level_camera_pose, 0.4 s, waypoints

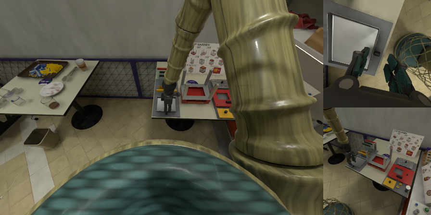R 44 671 483, 0 100 -1, -3 -1 -100, 50. Base. Camera 767, 0 81 58, 100 0 0
R511668371500600499497499400050 B500500500

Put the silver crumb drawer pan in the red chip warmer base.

R511669371500600499497499400050
